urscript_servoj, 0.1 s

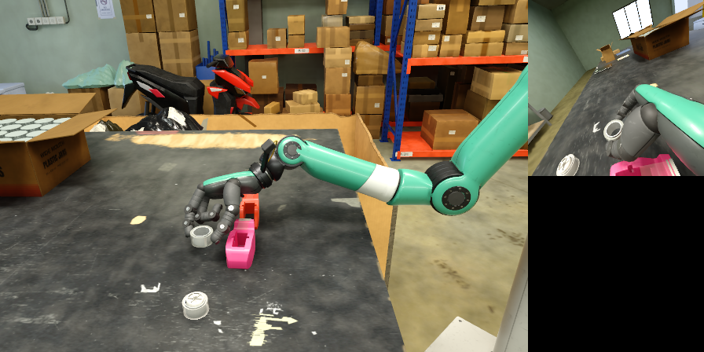R joints 47 25 84 32 -55 32, 705 -448 68, 73 35 -59, 43 -90 0, 27, tips 21 24 153, 22 89 155, 8 55 81. Camera 1040 174 508, -58 -70 -42, -76 65 -4
servoj([0.8246, 0.4433, 1.4607, 0.5620, -0.9659, 0.5499])
rq_move(196)
set_thumb([0.021, 0.024, 0.153])
set_index([0.022, 0.089, 0.155])
set_middle([0.008, 0.055, 0.081])

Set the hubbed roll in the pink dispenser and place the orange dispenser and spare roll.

servoj([0.8547, 0.5174, 1.3013, 0.6135, -0.9034, 0.4667])
rq_move(229)
set_thumb([0.022, 0.029, 0.152])
set_index([0.023, 0.083, 0.153])
set_middle([0.009, 0.055, 0.081])
